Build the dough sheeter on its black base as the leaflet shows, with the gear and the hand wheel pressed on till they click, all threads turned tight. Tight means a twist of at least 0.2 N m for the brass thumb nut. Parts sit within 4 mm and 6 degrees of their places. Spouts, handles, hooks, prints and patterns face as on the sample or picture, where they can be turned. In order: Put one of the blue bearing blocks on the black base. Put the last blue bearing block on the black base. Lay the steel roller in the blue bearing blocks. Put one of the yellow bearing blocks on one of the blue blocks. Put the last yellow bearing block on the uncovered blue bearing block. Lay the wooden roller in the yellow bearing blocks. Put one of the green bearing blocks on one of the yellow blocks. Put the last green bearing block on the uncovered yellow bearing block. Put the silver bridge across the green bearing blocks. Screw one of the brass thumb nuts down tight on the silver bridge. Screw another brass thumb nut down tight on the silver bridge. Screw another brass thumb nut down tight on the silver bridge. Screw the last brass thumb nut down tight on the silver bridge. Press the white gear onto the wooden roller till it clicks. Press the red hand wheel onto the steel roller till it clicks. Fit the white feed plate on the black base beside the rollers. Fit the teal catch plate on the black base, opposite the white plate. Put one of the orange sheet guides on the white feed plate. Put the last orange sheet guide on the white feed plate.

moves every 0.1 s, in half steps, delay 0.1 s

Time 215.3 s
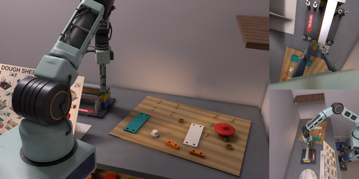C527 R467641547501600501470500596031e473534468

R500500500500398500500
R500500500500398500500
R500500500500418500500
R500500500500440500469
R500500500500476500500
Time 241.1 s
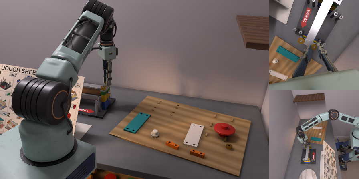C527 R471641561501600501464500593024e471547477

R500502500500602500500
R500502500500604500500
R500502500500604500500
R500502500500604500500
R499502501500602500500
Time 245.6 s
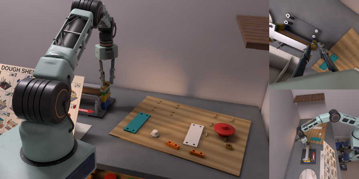C527 R470641561501600501584499554031e463545478

R500502500500398500500
R500500500500396500500
R500500500500396500500
R501500501500398500500
R500500500500398500500
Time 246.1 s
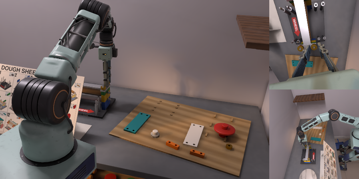C527 R471641561501600501503499600031e468546477

R500500500500396500500
R500500500500398500500
R500500500500400500500
R500500500500416500500
R500500500500440500469
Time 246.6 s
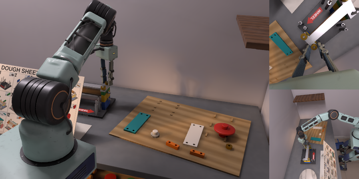C527 R470641561501600501421501561031e473548477

R500500500500476500500
R500500500500512500500
R500500500500540500500
R500500500500562500500
R500500500500582500500
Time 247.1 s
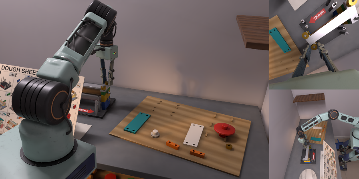C527 R470641561501600501422501563026e473549476

R500500500500596500500
R500500500500602500500
R500500500500604500500
R500500500500604500500
R500500500500602500500
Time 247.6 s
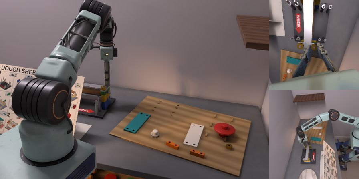C527 R471641561501600501502499600025e469547477

R500500500500604500500
R500500500500604500500
R500500500499602499500
R500500500499602499500
R500500500500604500500
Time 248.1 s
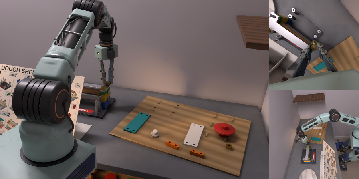C527 R471641561501600500589499546025e462545478

R500500500500604500500
R500500500500602500500
R499500501500604500500
R499500501500604500500
R499500501500602500500
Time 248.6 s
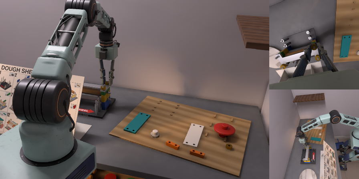C527 R471641561501600500588499452025e457545479

R499502501500604500500
R499502501500602500500
R499502501500602500500
R499502501501602499500
R499502501501604499500
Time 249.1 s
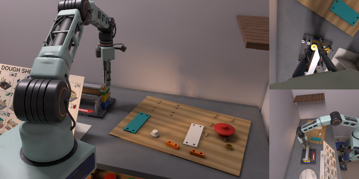C527 R471641561501600501510500401025e451545479

R499502501500604500500
R499502501500604500500
R499502501500602500500
R499502501500584500500
R499502501500562500500
